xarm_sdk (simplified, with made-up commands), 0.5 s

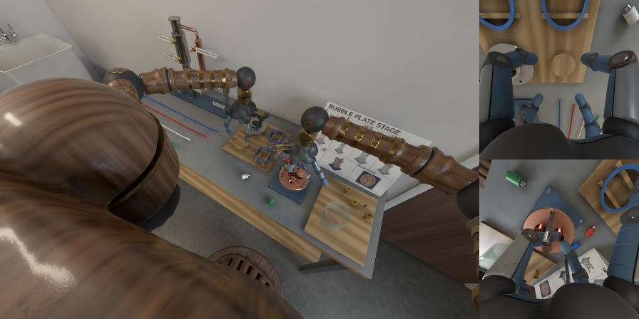R 571 115 943, 0 0 -100, 100 1 0, 12, tips 0 -16 179, 146 0 157, 0 15 180, -146 0 157. L 619 424 948, 0 0 -100, -65 -76 0, 117, tips 0 68 179, 68 0 179, 0 -68 179, -68 0 179. Camera 95 47 1609, 45 35 -82, 61 -79 0
right.set_servo_cartesian([571.5, 115.1, 942.6, 180.0, 0.1, 90.5])
right.set_gripper_position(52)
right.move_thumb(0.0, -16.1, 179.2)
right.move_index(146.4, 0.1, 157.3)
right.move_middle(0.1, 15.4, 179.7)
right.move_ring(-146.4, -0.1, 157.3)
left.set_servo_cartesian([618.5, 424.1, 947.9, 180.0, 0.1, -40.3])
left.set_gripper_position(509)
left.move_thumb(0.0, 68.2, 178.6)
left.move_index(67.7, 0.4, 178.6)
left.move_middle(0.2, -68.3, 178.7)
left.move_ring(-68.3, 0.3, 178.6)

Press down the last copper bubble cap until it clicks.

right.set_gripper_position(1)
right.move_thumb(0.0, -8.7, 178.1)
right.move_index(146.3, 0.2, 157.5)
right.move_middle(0.1, 8.6, 178.0)
right.move_ring(-146.3, -0.1, 157.5)
left.set_servo_cartesian([618.5, 424.2, 947.9, 180.0, 0.1, -40.3])
left.move_thumb(0.0, 67.8, 179.1)
left.move_index(68.1, 0.3, 178.6)
left.move_middle(0.2, -68.6, 178.7)
left.move_ring(-68.7, 0.3, 178.6)
